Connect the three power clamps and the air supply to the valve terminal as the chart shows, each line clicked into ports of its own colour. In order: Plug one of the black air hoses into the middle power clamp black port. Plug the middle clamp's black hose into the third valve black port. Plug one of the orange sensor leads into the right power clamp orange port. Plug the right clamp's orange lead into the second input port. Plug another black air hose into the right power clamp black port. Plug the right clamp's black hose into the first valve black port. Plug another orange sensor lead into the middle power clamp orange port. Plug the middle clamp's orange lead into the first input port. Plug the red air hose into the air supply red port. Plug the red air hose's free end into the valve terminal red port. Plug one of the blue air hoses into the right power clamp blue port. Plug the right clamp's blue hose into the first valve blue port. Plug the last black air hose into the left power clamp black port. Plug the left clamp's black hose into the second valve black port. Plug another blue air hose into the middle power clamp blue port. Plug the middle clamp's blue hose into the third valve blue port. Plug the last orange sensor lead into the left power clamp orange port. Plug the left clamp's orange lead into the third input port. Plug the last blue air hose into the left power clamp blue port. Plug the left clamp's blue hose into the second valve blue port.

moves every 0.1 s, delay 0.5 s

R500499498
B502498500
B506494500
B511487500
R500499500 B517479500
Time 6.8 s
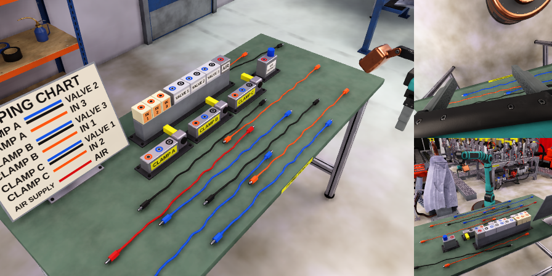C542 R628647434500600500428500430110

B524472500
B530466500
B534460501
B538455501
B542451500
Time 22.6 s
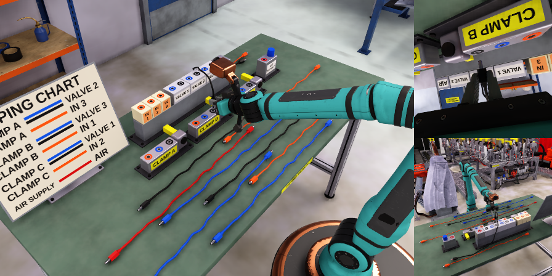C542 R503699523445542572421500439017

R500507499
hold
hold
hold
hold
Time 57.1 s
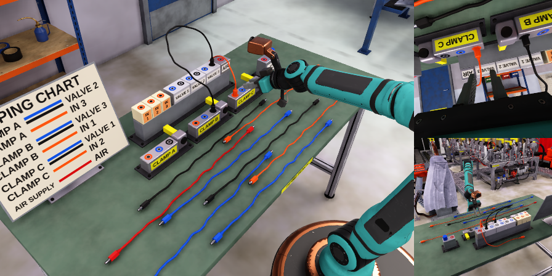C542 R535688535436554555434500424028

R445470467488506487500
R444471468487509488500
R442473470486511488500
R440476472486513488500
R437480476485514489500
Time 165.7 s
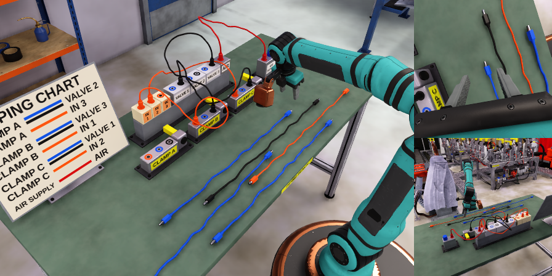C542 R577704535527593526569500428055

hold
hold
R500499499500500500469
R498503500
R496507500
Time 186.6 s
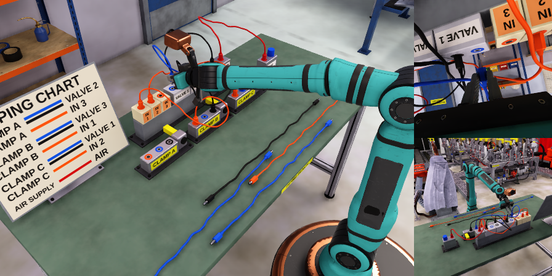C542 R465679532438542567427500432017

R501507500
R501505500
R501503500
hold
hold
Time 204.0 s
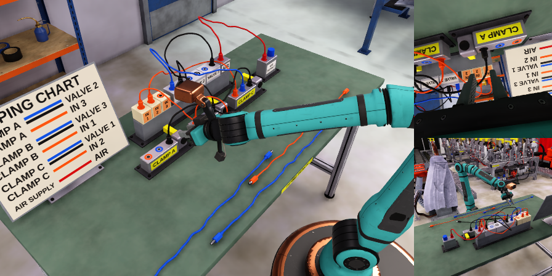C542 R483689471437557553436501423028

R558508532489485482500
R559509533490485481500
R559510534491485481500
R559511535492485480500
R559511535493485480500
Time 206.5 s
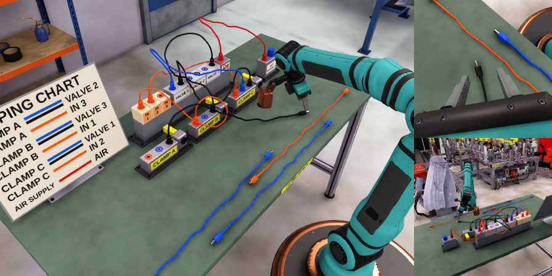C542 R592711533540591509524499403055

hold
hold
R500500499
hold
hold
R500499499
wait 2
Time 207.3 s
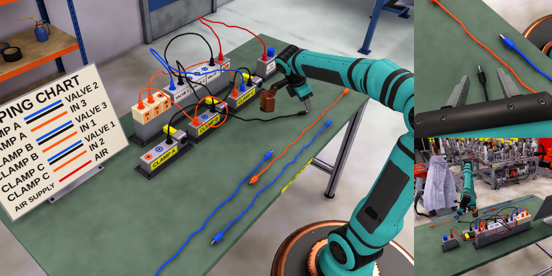C542 R593712534542590511525500403055

R498503501500498500469
R495507502500497500500
R494513503500496500500
R494517503500496500500
R496518502
R497518501500498500500
R499516500
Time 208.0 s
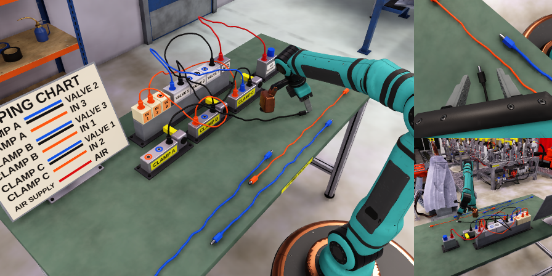C542 R593713534542590511526500403033

R500513499
R500509499
R500506499
hold
hold
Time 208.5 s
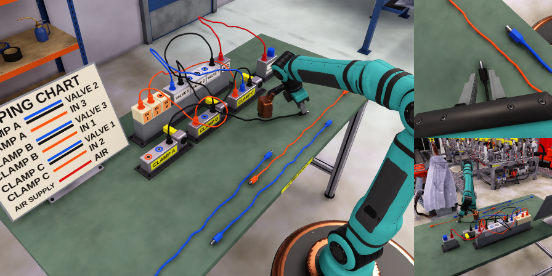C542 R591720535542590513530500405024

hold
R501499499500500500476
hold
hold
hold
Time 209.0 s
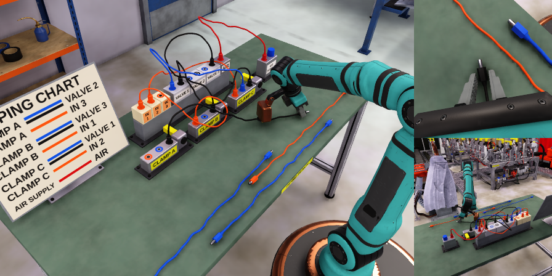C542 R591724535542590513530500405024

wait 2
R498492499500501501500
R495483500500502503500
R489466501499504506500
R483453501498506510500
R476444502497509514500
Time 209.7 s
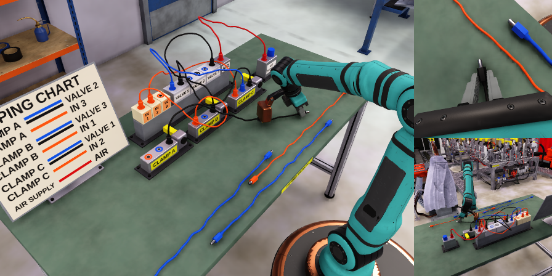C542 R591724535542590513530499405017

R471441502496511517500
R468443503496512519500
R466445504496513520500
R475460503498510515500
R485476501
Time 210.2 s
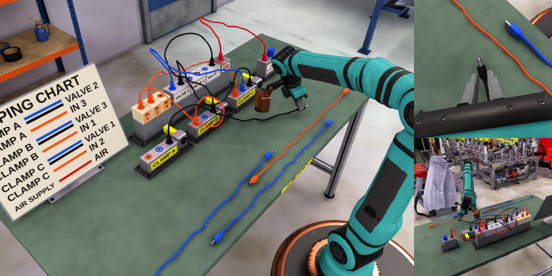C542 R586711536534594509524500403018

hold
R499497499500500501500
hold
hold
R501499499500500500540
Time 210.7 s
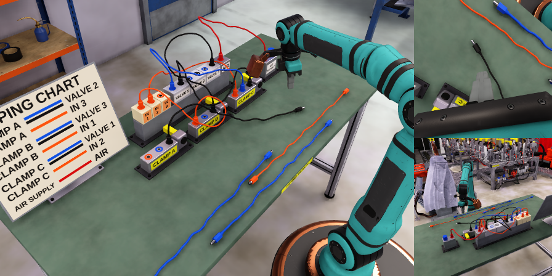C542 R575692537512599501509500400000

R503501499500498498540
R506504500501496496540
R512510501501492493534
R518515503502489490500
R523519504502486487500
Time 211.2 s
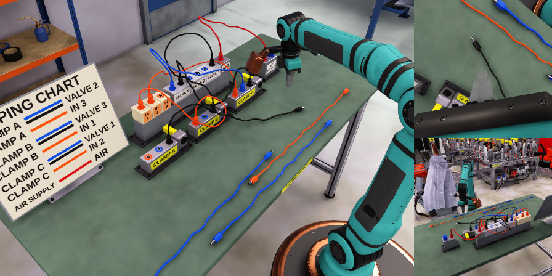C542 R574692537512599501509500400000

R525521504503484486500
R525522504504484485500
R525522504505484486500
R522526504505486487500
R519529503505488489500
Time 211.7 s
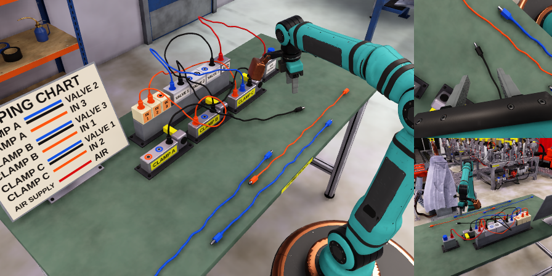C542 R579696538521598504520500402055

R513528501503492493500
R507522500502495496500
R503512499
hold
hold
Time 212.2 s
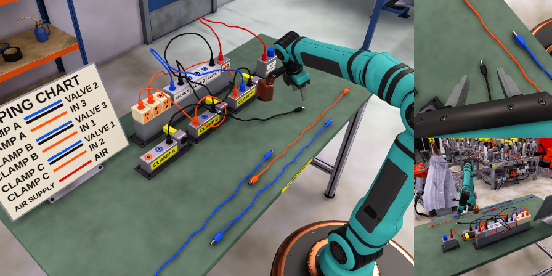C542 R589707540537592516540500408055

hold
R498503500500500500469
R496508501
R494514501
R494518501
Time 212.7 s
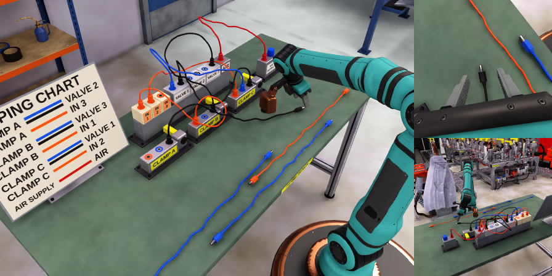C542 R590712540539590519544500410055

R496519500
R498518499
R500515499
R500513499
R500510499
R500506499
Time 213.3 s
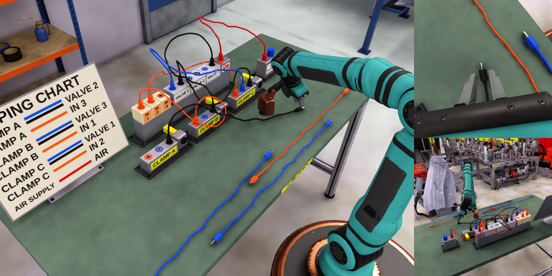C542 R589717541540590519544500410024

hold
hold
R500499499500501501476
hold
hold
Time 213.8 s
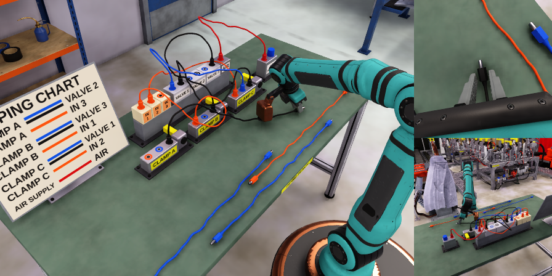C542 R588723541540590519544500410024

hold
hold
hold
R499491500
R498481500499502502500
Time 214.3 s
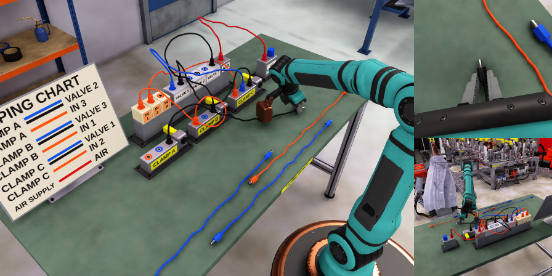C542 R588724541539590519543500410017

R493463500498506506500
R489449499496510510500
R484440500495513513500
R481437500494515516500
R480439501495517517500
R479441501495517518500
R478442501496518519500
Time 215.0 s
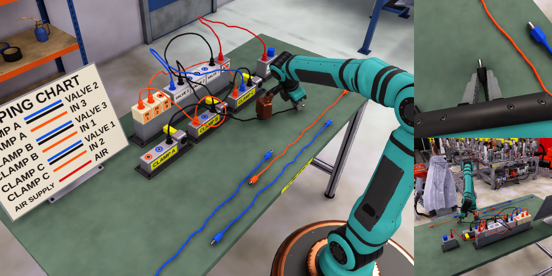C542 R587717541537592516540500409017

R478443500497517519500
R478443500498518520500
R478443500499518519500
R478443501500518520500
R477444500501517519500
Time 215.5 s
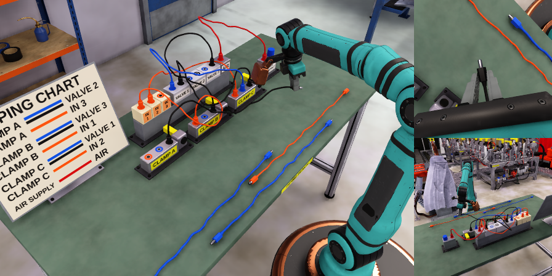C542 R579693541517598504520500402017

R476447500502517520500
R473451500503517519500
R467460501504518519500
R461468501505518519500
R454479501507518519500
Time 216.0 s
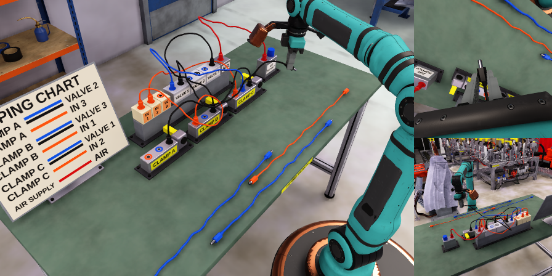C542 R570670542491600500494500400017

R449487502508517519500
R443494502509517519500
R439498502509516519500
R436502502510515519500
R433505502512513520500
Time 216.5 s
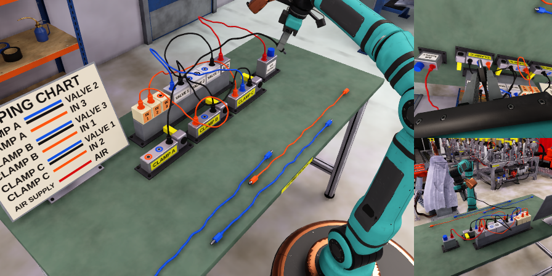C542 R557654543467594510470500405017

R430512503513510521500
R428517504514507521500
R429524508515504521500
R432530512515502520500
R438538517513501518500
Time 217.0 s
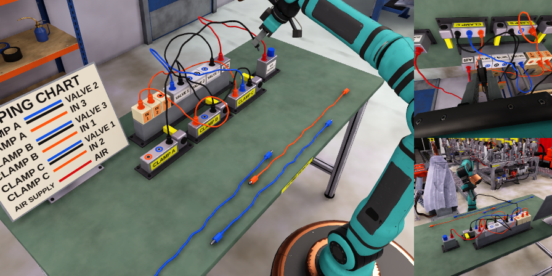C542 R534652544449580530449500414017

R445543521511500515500
R454545523508500511500
R463543523506500507500
R473534517
R482523512502500502500
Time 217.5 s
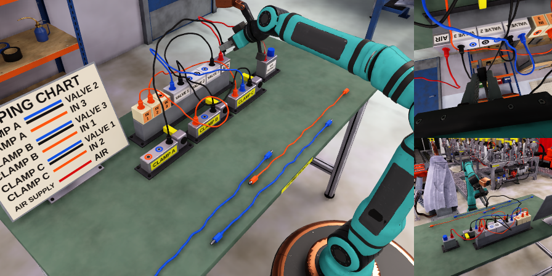C542 R506660547432556548442500418017

R491512506
hold
hold
hold
hold
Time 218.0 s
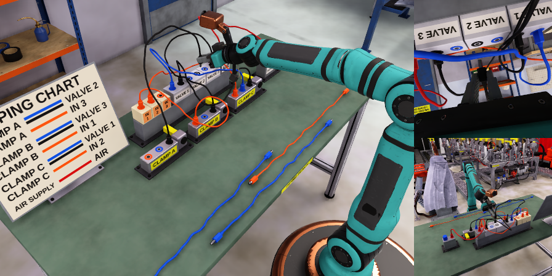C542 R488676556426542552442500418017

R500506499
R500512499
R500515499
R500512499
R500508499
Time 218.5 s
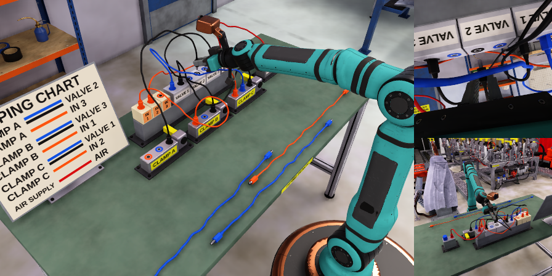C542 R487679557426542552443500418017

R500506499
hold
hold
hold
hold
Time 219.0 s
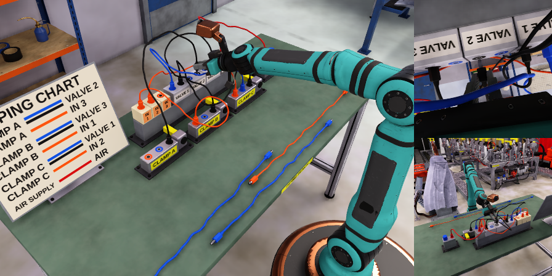C542 R487683557426542552442500418017

R500501499
R500505499
R500510499
R500513499
R500513499
R500511499
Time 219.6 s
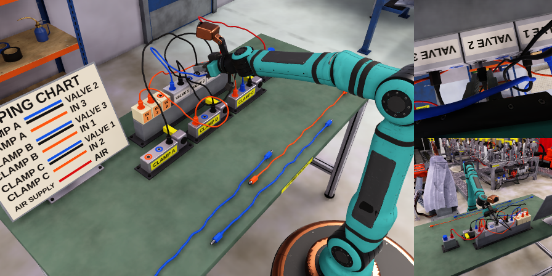C542 R487685557426541552442500418017

hold
hold
hold
R500502499
R500498499499500499500
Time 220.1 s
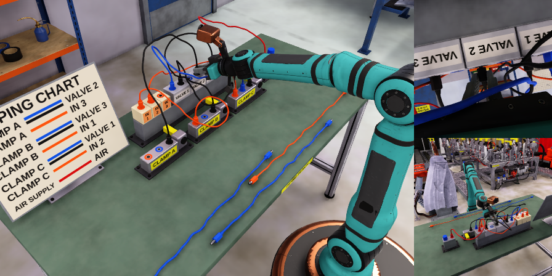C542 R487687557425540553442500418017

hold
hold
hold
hold
hold
hold
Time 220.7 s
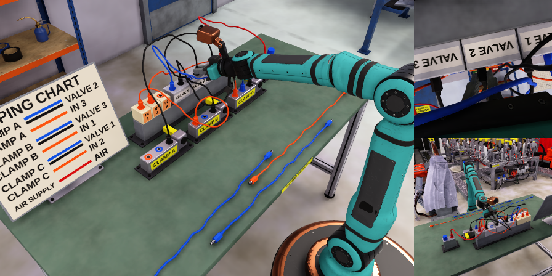C542 R487687557426541553442500418017

hold
R501497499500500500515
R501497499500500500511
hold
hold
hold
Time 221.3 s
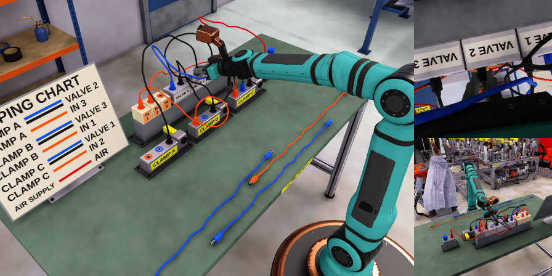C542 R487687557426542553442500418017

R503495497
R507489494
R515476489499500499500
R523464483498500498500
R529454479497500496500
R531452477495500493500
R531454477493499490500
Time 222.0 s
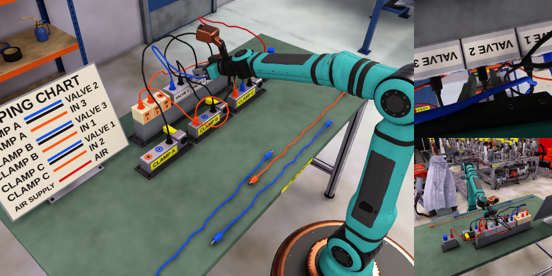C542 R487687557426542553442500418028

R532456476490498486500
R535461473488496482500
R535471471488493481500
R533484469489489481500
R529497468490486482500
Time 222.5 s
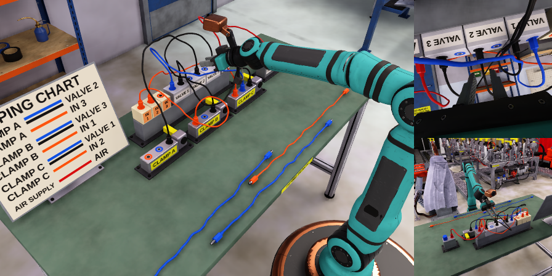C542 R496672550428547550443500418028

R526505466491483483500
R524510465492481483500
R524512465493480484500
R523513465494480484500
R523514465495480484500
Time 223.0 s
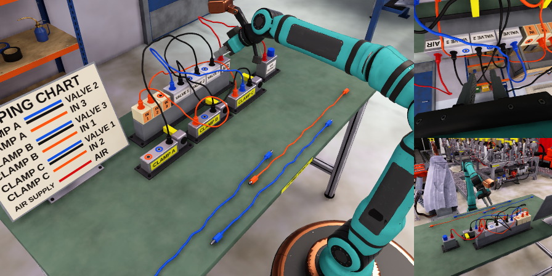C542 R509660539438570536450500414028

R523515465496480484500
R523515466497480483500
R523516466497480483500
R522516466498480483500
R522519467499480483500
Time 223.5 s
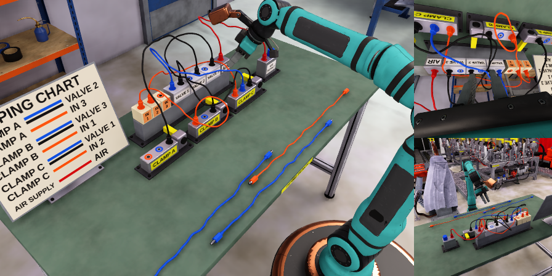C542 R519664526450585515473501404028

R521521468500480484500
R520524469501480484500
R519526471502480484500
R519526471503480483500
R520527472504480483527
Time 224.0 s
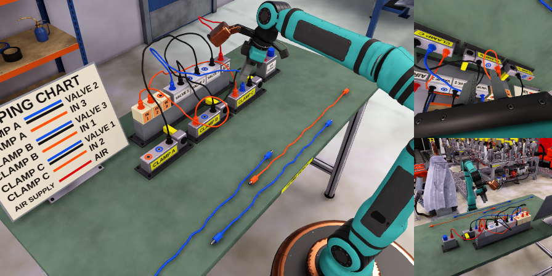C542 R529670513469595501500501400028

R520527471505481484500
R520527472506481485500
R519527472506481485500
R519527473507481485500
R519527473508481486500
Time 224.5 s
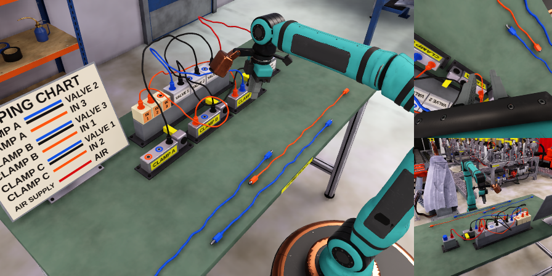C542 R537681501492600499527501404028

R520527473509481486500
R520528472510481487500
R520531473510481488500
R517535475510483489500
R515536478509485491500
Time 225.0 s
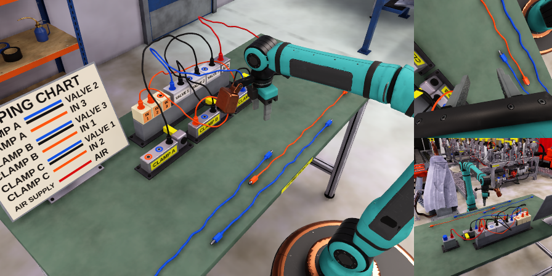C542 R544692490513599508552500415055

R511531484507489494500
R508523489504493497500
R505513494
hold
R501501499500500500500
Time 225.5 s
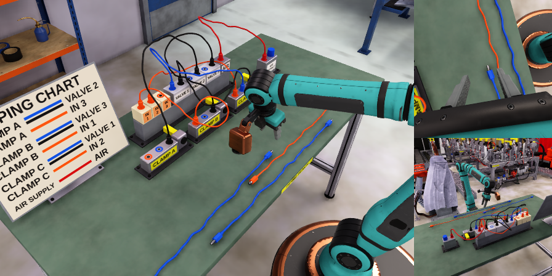C542 R552705479526593527572500431055

hold
hold
R500500499500500500469
R496503499
R493507499500499500500
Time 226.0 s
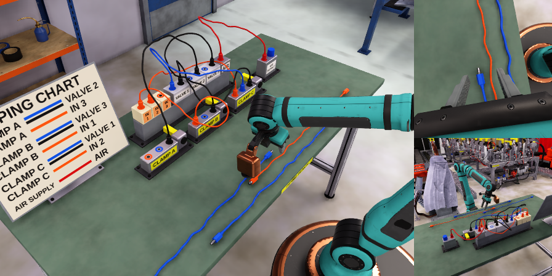C542 R554713476527590534578500437055

R490513500
R490517500
R493519500
R496518500
R500516499
R500513500
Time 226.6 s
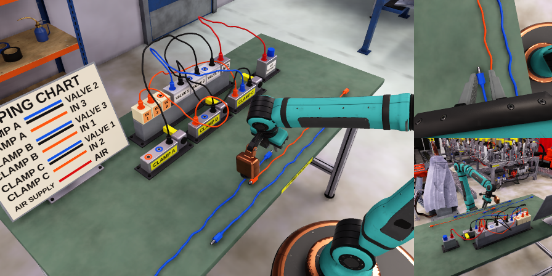C542 R553714476527590534578500438024

R501509499
R501506500
hold
hold
hold
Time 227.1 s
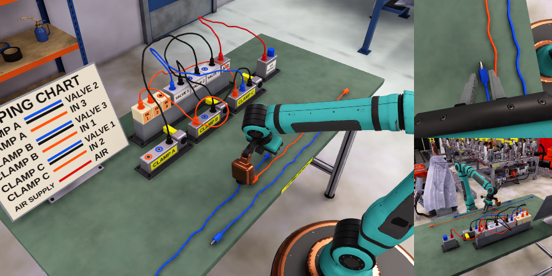C542 R550722476527590534578500438024

R500499499500500500476
hold
hold
hold
hold
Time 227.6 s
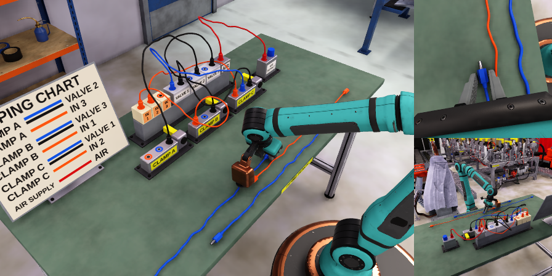C542 R550724476527590534578500438024

hold
R500492500499501501500
R498484501498504502500
R494475503495509505500
R490472504493514507500
R487474506491518509500
R486480507491520510500
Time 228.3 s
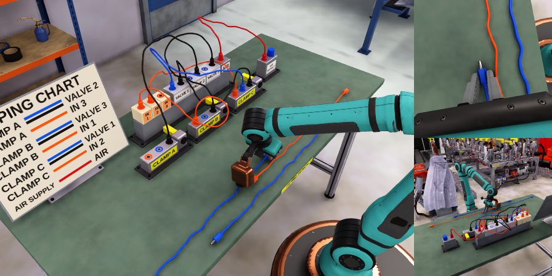C542 R550724476527590534578500438017

R485485507491520511500
R485488507492520511500
R485489507493520512500
R486489507493521513500
R486489506494521514500
